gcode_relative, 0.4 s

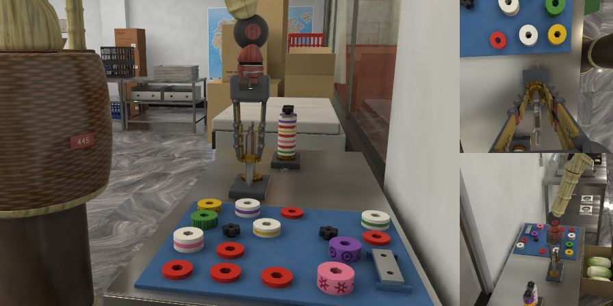R 450 304 119, 0 0 -100, -93 -37 0, 35. Base. Camera 935 -570 361, -51 82 -25, 85 53 0

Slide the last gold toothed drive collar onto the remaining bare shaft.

G91 G1 X0.9 Y0.0 Z-50.2 A0.0 B0.0 C0.0 S0.0
